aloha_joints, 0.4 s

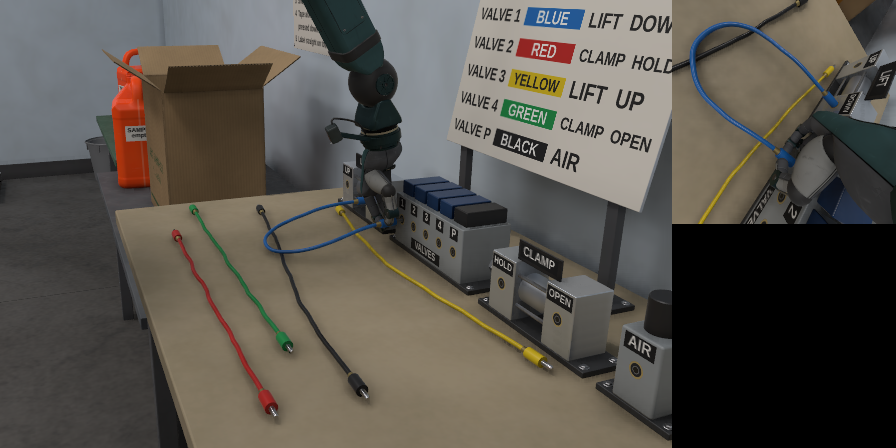R joints -8 91 58 21 -80, 637 47 38, 13 -58 -80, 14 81 -57, 1, tips 18 36 105, 19 58 106, 6 45 63. Torso joints 935. Base. Camera 187 -928 406, 32 89 -32, 94 -34 1
[-0.134, 1.588, 1.006, 0.361, -1.399, 0.01, 0.018, 0.036, 0.105, 0.019, 0.058, 0.106, 0.006, 0.045, 0.063, 0.935, 0.000, 0.000, 0.000]

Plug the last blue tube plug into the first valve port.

[-0.132, 1.633, 0.883, 0.517, -1.412, 0.00, 0.021, 0.054, 0.094, 0.022, 0.041, 0.095, 0.007, 0.046, 0.062, 0.935, 0.000, 0.000, 0.000]
